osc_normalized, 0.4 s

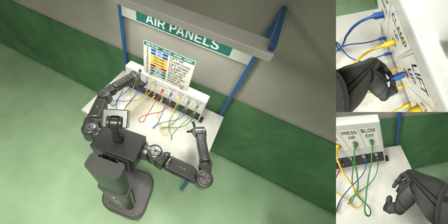R 393 -375 1052, 9 62 -78, 65 -63 -42, 14, tips 14 21 91, 14 58 91, 6 37 63, -8 34 56, -17 33 50. L 729 121 1006, 37 -72 -58, -11 -66 75, 0, tips 14 -31 91, 16 -47 90, 5 -37 57, -8 -34 51, -17 -33 46. Base. Camera -325 -316 2212, 58 10 -81, 31 -94 10

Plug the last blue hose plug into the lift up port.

[-0.003, 0.001, 0.001, 0.000, 0.000, 0.000, 0.65, 0.000, 0.000, 0.000, 0.000, 0.000, 0.000, 0.000, 0.000, 0.000, 0.000, 0.000, 0.000, 0.000, 0.000, 0.000, 0.039, -0.008, -0.005, 0.000, 0.000, 0.000, 1.00, 0.001, -0.006, -0.003, 0.000, 0.007, -0.006, 0.001, 0.000, -0.017, -0.004, -0.006, -0.016, -0.003, -0.007, -0.017, -0.002, 0.000, 0.001]
